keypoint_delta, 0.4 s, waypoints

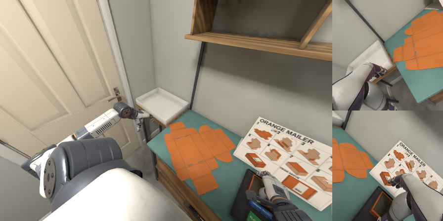R 416 592 145, 13 97 21, 52 -24 82, 96, tips 15 -12 123, 21 106 124, 4 106 125, -13 107 122, -28 104 102. L -136 566 486, 0 100 0, -69 0 -72, 96, tips 15 12 123, 21 -106 124, 4 -106 125, -13 -107 122, -28 -104 102. Base. Head 44 42. Camera 1588, 0 67 75, 100 0 0

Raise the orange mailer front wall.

R501500500500500500500500500t500500500i500500500m500500500r500500500l500500500 L501500499500499501500499501 B500602500
